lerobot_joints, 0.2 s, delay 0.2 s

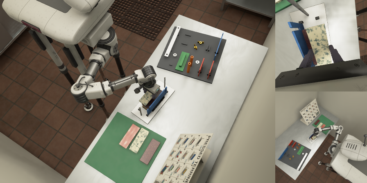R joints 81 100 -80 131 102 -93 -32, 582 -96 87, 0 -6 -100, -99 12 0, 52. Torso joints 627. Base. Camera 964 -615 1416, -30 33 -89, 85 53 -9
{"j1.pos": 80.8, "j2.pos": 99.9, "j3.pos": -80.0, "j4.pos": 131.1, "j5.pos": 102.1, "j6.pos": -93.5, "j7.pos": -31.9, "grip.pos": 47, "t1.pos": 627.2, "forward.pos": 0.0, "left.pos": 0.0, "turn_left.pos": 0.0}

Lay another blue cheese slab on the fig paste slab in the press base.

{"j1.pos": 80.0, "j2.pos": 98.6, "j3.pos": -82.5, "j4.pos": 130.9, "j5.pos": 99.7, "j6.pos": -92.4, "j7.pos": -31.3, "grip.pos": 45, "t1.pos": 627.3, "forward.pos": -0.1, "left.pos": 0.0, "turn_left.pos": 0.0}
